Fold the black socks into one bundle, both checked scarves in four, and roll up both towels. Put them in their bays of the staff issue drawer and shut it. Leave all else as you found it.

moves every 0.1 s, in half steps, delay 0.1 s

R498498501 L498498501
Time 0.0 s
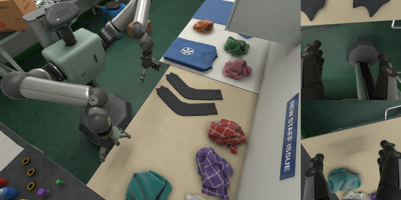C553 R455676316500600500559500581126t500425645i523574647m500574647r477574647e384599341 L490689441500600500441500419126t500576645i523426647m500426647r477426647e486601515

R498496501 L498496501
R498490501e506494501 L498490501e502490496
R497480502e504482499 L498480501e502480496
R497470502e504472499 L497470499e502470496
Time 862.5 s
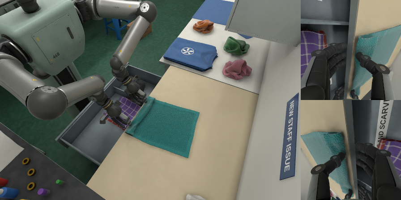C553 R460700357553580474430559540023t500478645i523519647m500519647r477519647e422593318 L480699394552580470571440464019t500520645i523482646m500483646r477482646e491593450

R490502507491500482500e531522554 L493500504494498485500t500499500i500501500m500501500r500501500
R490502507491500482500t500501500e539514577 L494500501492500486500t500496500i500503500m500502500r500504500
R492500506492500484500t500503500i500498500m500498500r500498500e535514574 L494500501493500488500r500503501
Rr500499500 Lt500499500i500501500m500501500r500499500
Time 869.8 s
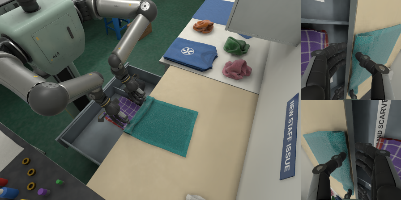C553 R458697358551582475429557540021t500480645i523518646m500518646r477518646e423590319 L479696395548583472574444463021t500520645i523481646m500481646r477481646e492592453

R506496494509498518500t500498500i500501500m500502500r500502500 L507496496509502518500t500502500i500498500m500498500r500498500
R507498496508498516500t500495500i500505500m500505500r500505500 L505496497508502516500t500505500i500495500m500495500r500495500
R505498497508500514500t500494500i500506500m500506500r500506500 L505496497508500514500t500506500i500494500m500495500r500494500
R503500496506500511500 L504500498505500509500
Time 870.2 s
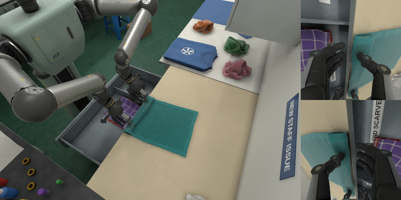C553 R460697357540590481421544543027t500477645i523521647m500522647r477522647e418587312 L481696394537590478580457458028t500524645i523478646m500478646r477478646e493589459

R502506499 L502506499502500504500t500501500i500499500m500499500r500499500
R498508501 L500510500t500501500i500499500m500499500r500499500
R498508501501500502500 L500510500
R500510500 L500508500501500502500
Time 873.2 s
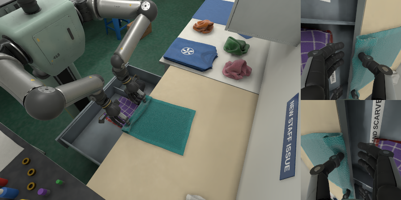C553 R457701358549584477427554541031t500475645i523524647m500524647r477524646e422592317 L478700396546585473575447461032t500527645i523476646m500477646r477477646e492594454

R501504502492500486500t500501500i500499500m500499500r500499500 L500504500492500486500t500498500m500502500r500502500
R501502502494500489500t500503499i500499500m500499500r500499500 L500502500494498489500t500496500i500504500m500504500r500504500
R501502502495500491500t500501500i500498500m500498500r500498500 L502502499495498491500i500504500r500504500
R503502501495500491500t500503500i500496500m500496500r500496500 L502502499494500489500t500496500i500504500m500504500r500504500
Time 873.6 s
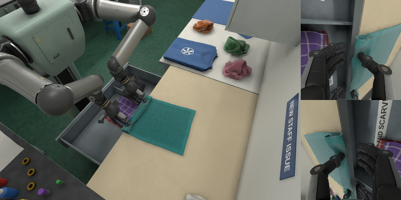C553 R458701358557577472433563538028t500477644i523522646m500522646r477522646e426596323 L478700395553579469571439465027t500524644i523479646m500480646r477479646e491597449

R502502499494500489500t500503501i500496500m500496500r500496500 L502502499494500489500t500496500i500504500r500503500
R500502500493500488500t500503501i500496500m500496500r500496500 L502502499494500489500i500504500m500503500r500503500
R500502500493500488500t500503501i500496500m500496500r500496500e518514542 L500502500494500489500t500496500r500503500
R503502501493500488500t500504500e523506556 L497502499496500493500m500502500
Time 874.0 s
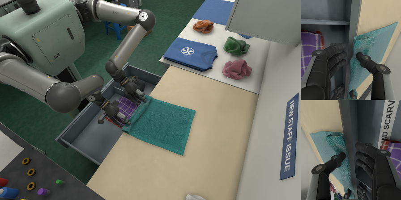C553 R458701358563571469438570535021t500479645i523518646m500518646r477518646e428600328 L479700395559573466565432467020t500521644i523483646m500483646r477483646e490600445

R502502504495500491500t500502500i500499500m500499500r500499500 Lt500496500
Rt500505498i500498499m500498499r500498499 Lt500499500
Rt500501500i500501500m500501500r500501500 Lt500496498i500502499m500502499r500502499
Rt500503499i500499500m500499500r500499500 Lt500499500i500499500m500500501r500501500
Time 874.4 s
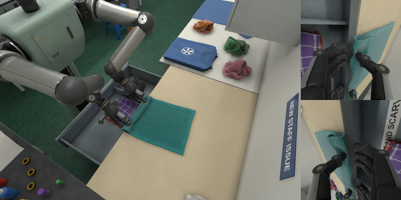C553 R459701358567567467442574533017t500481645i523515646m500516646r477516646e432601336 L479700395561571465564430468017t500520645i523485646m500485646r477485646e489602443

Rt500499501i500501501m500501501r500501501 Lt500501500i500500501
R498500501501500502500t500499500e501486502 L498500501t500499500i500500501m500500501
R500498500t500507498i500498499m500498499r500498499e501480506 Lt500492498i500504499m500505498r500504499
R500496500501500502500t500501500i500499500m500499500r500499500e501478506 L499498498t500499501i500502500m500503500r500502501
R500496500t500504500i500496500m500496500r500496500e503476505 L499496498t500502501i500504500m500504500r500503500
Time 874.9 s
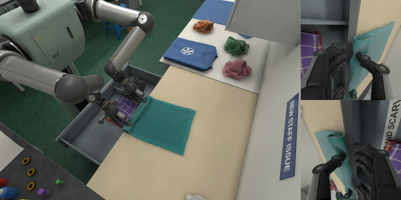C553 R459701357566567467442574534018t500480645i523516646m500516647r477516646e432599337 L480700395561571465564430468016t500519644i523485647m500486647r477486646e489602443

R500496500502500504500t500499501i500496501m500496501e499476498 L500496500t500496499i500502500m500502500e503498505
R500496500t500499500i500496500m500496500r500496500 Lt500486494i500508497m500508497r500507497e502502508
Rt500506498i500497499m500497499r500497499 L497498499t500477490i500511495m500512495r500511495
Rt500501500i500499500m500499500r500499500 L497496499t500477489i500511495r500510495
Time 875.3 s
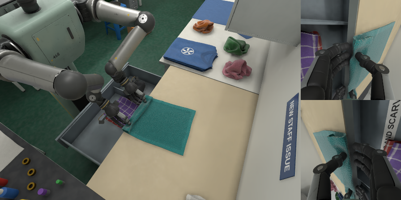C553 R460701357565569467440573534013t500481645i523512647m500512647r477512646e433595338 L480700394561571465564430468010t500518644i523490646m500490646r477490646e489602444

Rt500504500i500499500m500499500r500499500 Lt500482492i500507498
Lt500485493i500503500r500503500
Rt500504500i500499500m500499500r500499500
Rt500505500i500496500m500496500r500496500 Lt500483492i500503499m500511496r500503500
Rt500505500i500495500m500495500 Lm500512496r500504499
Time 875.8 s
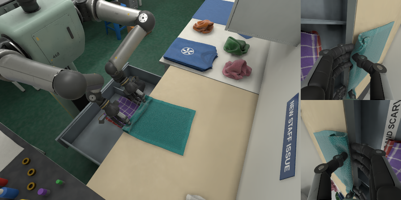C553 R460700357565569467440573534009t500484645i523510646m500510647r477511646e433595337 L480699394561571465564430468002t500511642i523499643m500491645r477498643e489601444

Rt500501500i500495500m500495500r500496500 Lt500482491
Ri500495500m500495500r500496500 Li500503499
R498500501i500495500m500494500r500495500 Lt500482491m500513495r500504498
Ri500495500m500494499r500495500 Li500503499
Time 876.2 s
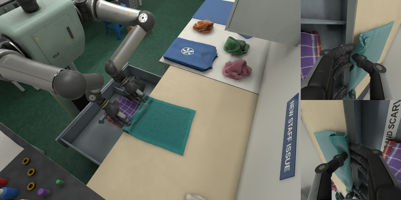C553 R460700357565569467440573534005t500483646i523505647m500506647r477506647e433595337 L480699394561571465564430468002t500511643i523500643m500491646r477500643e489601444

Rr500495500
Rt500510497i500497499m500495498r500497499 Lt500481491i500503499
Rt500519492i500493496m500490495r500494496
Rt500521491i500492496m500489495r500493496
Rt500516493i500494497m500491496r500497498 Lt500481490m500514495
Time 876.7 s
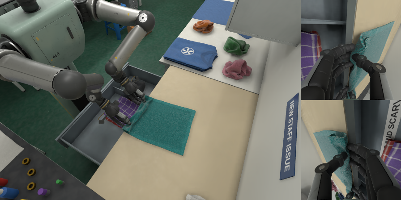C553 R460700357565569467440573534003t500484646i523501646m500504647r477500646e433595337 L480699394561571465564430468002t500510643i523500643m500491646r477500643e489601444

R498500501t500511496i500497499m500493497r500501500 Li500504499r500504499
Rt500507497i500499499m500494498r500502501
Li500504498
Lm500515494r500504498
Lt500480490
Ri500499500
R498498501501500502500 L496500502503500501500
R499492498503500505500 L498492501505500504500r500504498
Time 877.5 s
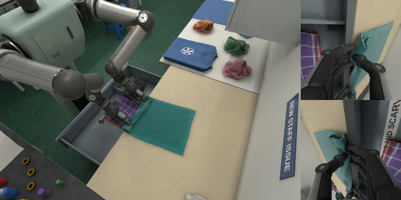C553 R460700357565569467440573534003t500485645i523500646m500505648r477501645e433595337 L480699394561571465564430468002t500510643i523502643m500491646r477501643e489601444

R499484498504500507500 L498484501505500509500
R499480498504500507500 L498480501506500511500
R500480500505500509500 L498480501506500511500m500516494
R500482500508500514500t500508497 L500482500508500514500
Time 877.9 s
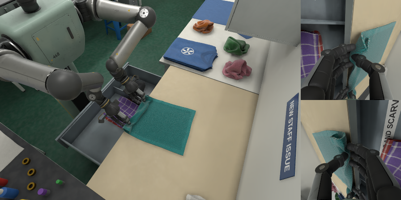C553 R460698357562572469437569536002t500485645i523500646m500505648r477501646e431590333 L480697394557575468567434466001t500510643i523501643m500491647r477501643e490596447

R499486498509498518500t500509497i500498499m500493497r500499500e466480436 L501484497508500516500i500504499
R503486496509498518500t500510496m500492497r500498499e458490429 L504486498509500518500r500505498
R503488494509500518500t500510496i500498499e463492443 L504488498509500518500i500504498
R504488495509500518500t500511496i500498499m500491496e469484458 L504488498508500519500t500480489
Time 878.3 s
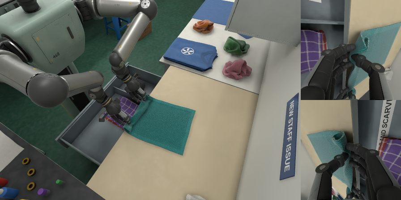C553 R460695357553581474429558540002t500486645i523499645m500505648r477501646e424584322 L481694394548583472574445462001t500509643i523502643m500490647r477501643e492591454

R504490495509500518500t500512495i500498499r500497499 L505488497508500519500
R505490497509500518500t500512495i500498499m500490496 L506490499509500518500m500517493
R507490496509498518500t500513495i500498499 L505492497509500518500
R506492494509500518500t500513494i500498499m500488495r500496498 L505492497509500518500
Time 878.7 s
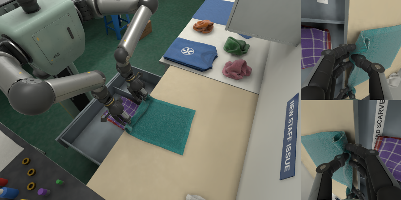C553 R461693357541589480422545543001t500487645i523497645m500506648r477500645e419581315 L482692393536591478581458458001t500509643i523502643m500490647r477501644e493587460

R504492495511500517500t500514494i500497499 L507492496510500519500
R504492495510500519500t500515493m500487494r500495498 L507492496510500519500e499488503
R505492493510500519500i500497499m500486494r500495498 L507492496510500519500
R506492494510500519500t500516493 L507492496510500519500
